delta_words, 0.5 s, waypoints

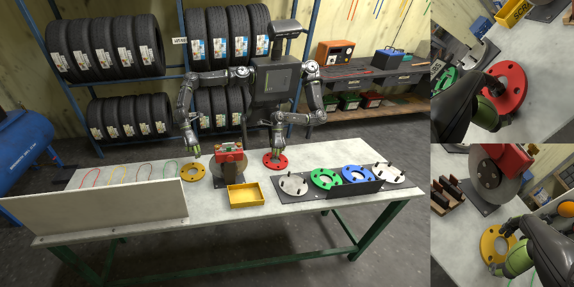R -147 722 853, 1 100 1, 42 0 -91, 61, tips 15 9 124, 24 85 125, 6 85 125, -10 40 66, -21 39 60. L 313 806 906, 1 100 -1, 6 1 100, 37, tips 15 -21 124, 24 -73 125, 6 -73 125, -10 -40 59, -21 -39 53. Base. Camera 820, -3 62 79, 100 5 0

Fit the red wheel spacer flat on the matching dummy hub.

R right 0 open 1t500500500i500500500m500500500r500500500l499500499 L up 6 near 1 tipaway 0 close 15t503471491i499515497m499513496r499498497l500499499 B500500500
